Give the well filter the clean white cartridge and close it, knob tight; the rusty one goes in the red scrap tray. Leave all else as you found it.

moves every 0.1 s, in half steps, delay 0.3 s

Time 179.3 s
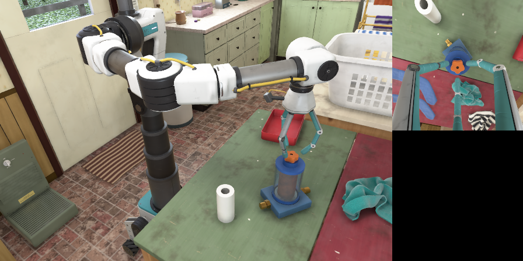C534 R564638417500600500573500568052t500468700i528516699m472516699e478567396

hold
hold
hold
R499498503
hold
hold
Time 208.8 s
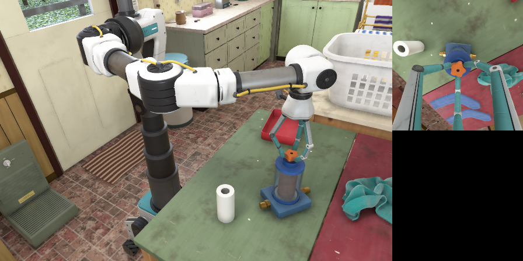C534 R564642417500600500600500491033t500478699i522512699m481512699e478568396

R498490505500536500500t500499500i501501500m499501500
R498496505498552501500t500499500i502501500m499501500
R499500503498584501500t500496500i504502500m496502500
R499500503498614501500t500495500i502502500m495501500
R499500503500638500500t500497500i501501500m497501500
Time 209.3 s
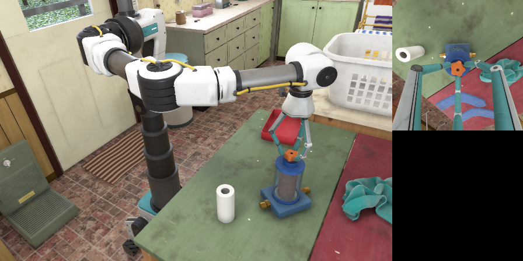C534 R564640417500600500597500477039t500475699i523513699m478514700e478567396

R499498503500650500500
R499498503500652500500
R499498503500654500500
R499498503500654500500
R499498503498654501500
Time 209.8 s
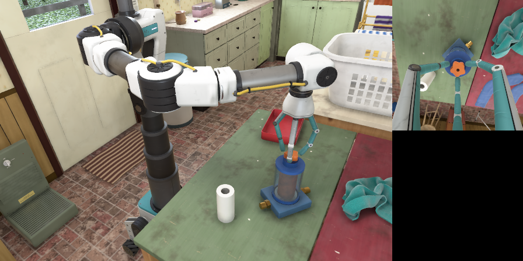C534 R564641417500600500550500414047t500470699i526515700m474515700e478568396

R499498503498654501500
R501498502498652501500
R499498503500654500500
R499498503500654500500
R499498503500654500500
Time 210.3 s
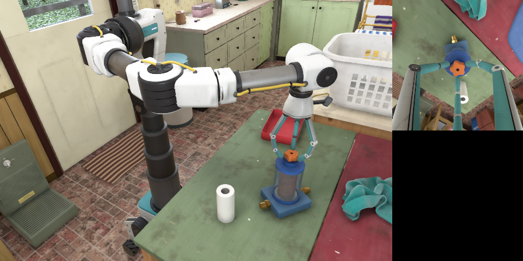C534 R564641417500600500450500413047t500470699i526515700m474515700e478568396

R499498503498652501500
R499498504498652501500
R499498504498654501500
R499498504500654500500
R499498503500654500500
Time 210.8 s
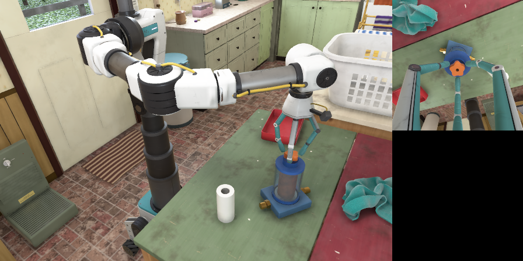C534 R564641417500600500400500499047t500470699i526515700m474515700e477569396

R499498503500654500500
R499498503498654501500
R499498503498654501500
R499498503500652500500e500500500
R499498503500652500500
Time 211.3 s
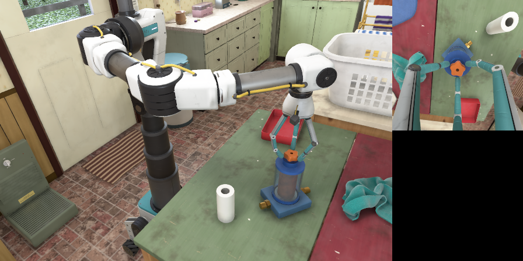C534 R564641417500600500449500586047t500470699i526515700m474515700e477570396

R499498503500654500500
R499500503500654500500
R499500504500646500500
R499498504500606500500
R499496503500562500500
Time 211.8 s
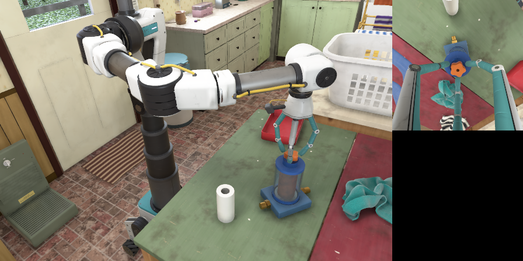C534 R564641417500600500549500587047t500470699i526515700m474515700e477570396

hold
hold
hold
hold
R499498504500496500500t500505500i496498500m504497500
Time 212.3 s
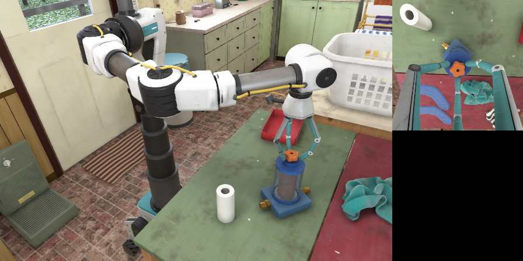C534 R564641417500600500589500546047t500470699i526515700m474515700e477571396

R499498504500492500500
R499498504500484500500t500505500i496498500m504497500
R499498503500478500500t500505500i496497500m505497500
R499496503500464500500t500501500i496497500m501500500
R499496503500448500500t500505499i494496498m507497498
R501498502500416500500t500513496i484490494m517491494
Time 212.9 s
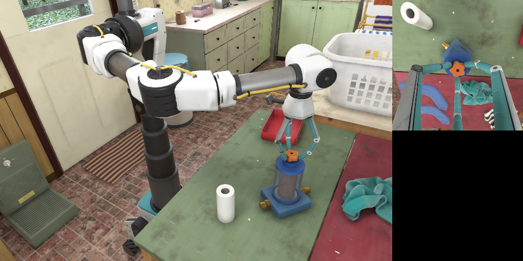C534 R564641417500600500586500550038t500475700i522513700m478512700e477571396

R501498502500384500500t500515495i482489493m520489493
R499496503500362500500
R499496504499352498500i482488494m518490494
R499496504499348498500i482488493
R499496504499346498500t500514496i482487493m519490493
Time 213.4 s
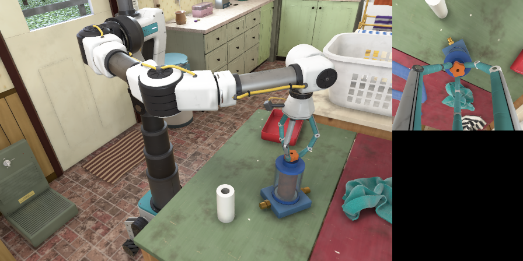C534 R564641417500600500552500586034t500477699i520513699m479511699e478571396

R499496504500346500500
R499496504500346500500t500516495i480486492m522489492
R499496504500346500500
R499496503500346500500t500517495i479486492
R497496503499346498500
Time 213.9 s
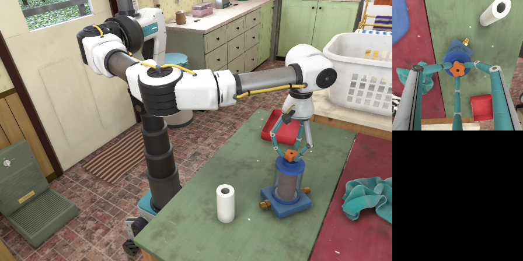C534 R564641417500600500453500588034t500477699i520512699m480511699e477570396

R497496503499346498500
R497496503499346498500
R499496503500346500500
R499496503500348500500t500519494i476484490m525487491
R499496503500348500500i475483489m526486490
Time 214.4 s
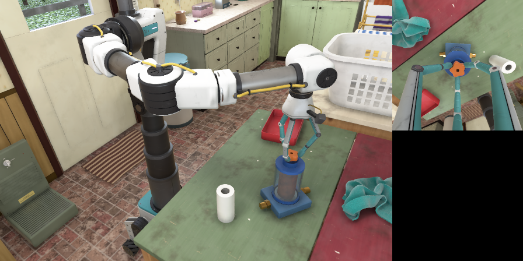C534 R565641417500600500400500503034t500477699i520512699m480511699e478569396

R499496503500348500500t500520494
R499496503500346500500
R499496503500346500500
R499498503500346500500
R499498503500346500500
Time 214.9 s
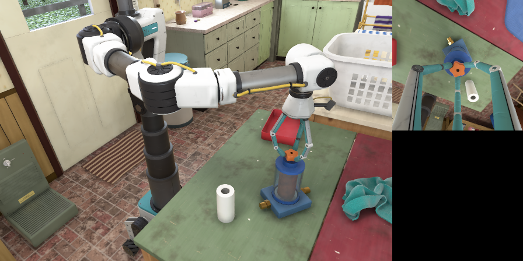C534 R564641417500600500447500415033t500477699i521512699m480511699e478569396

R499498503500346500500
R499496503500346500500
R499494503500346500500
R499494503500346500500
R499492503500354500500
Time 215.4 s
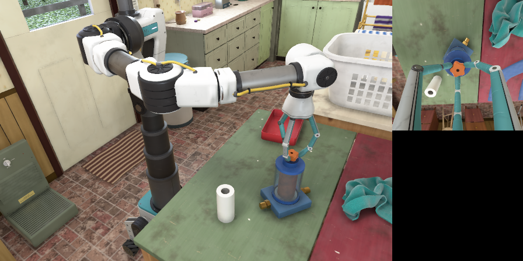C534 R564641417500600500547500412033t500477699i521512699m480512699e478568396

R499492504500394500500
R499492504500438500500
hold
hold
hold
